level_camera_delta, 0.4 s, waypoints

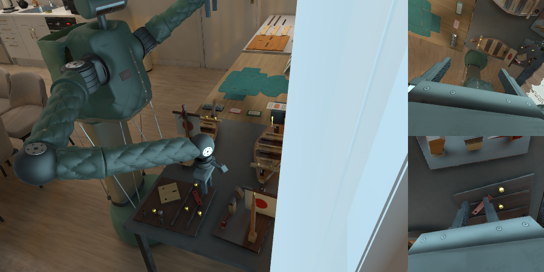R -52 814 781, 1 100 0, -38 0 -93, 33. L 12 283 1344, 0 100 0, -26 0 -96, 110. Camera 907, -5 58 81, 100 8 0

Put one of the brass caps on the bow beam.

R417527460500500501500 L500500500
